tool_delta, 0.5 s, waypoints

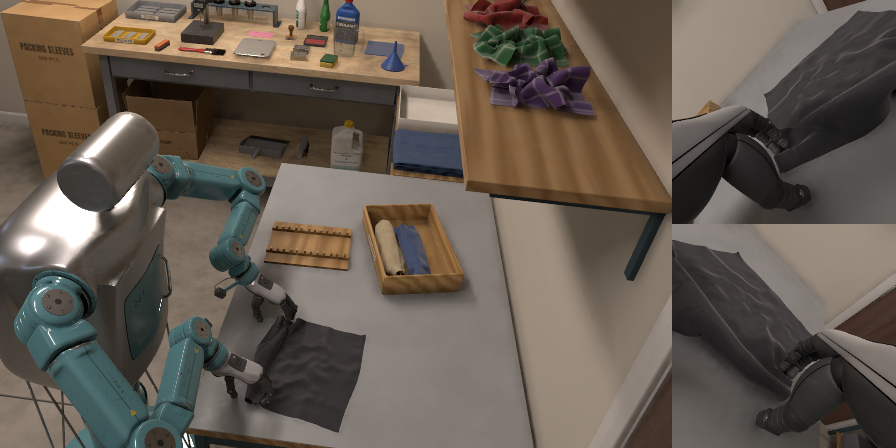R -127 1142 869, 7 100 -1, 99 -7 -13, 56, tips 15 11 125, 21 83 125, 4 83 125. L -93 1143 1111, 7 100 -1, -99 7 12, 55, tips 15 -13 124, 21 -82 126, 4 -83 125. Base. Camera 1960, 4 59 80, 100 -6 0

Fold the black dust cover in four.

R501500488500500500506t499496499i500502500m500502500 L501500487500500500506t500504500i500498500m500498500 B500500500
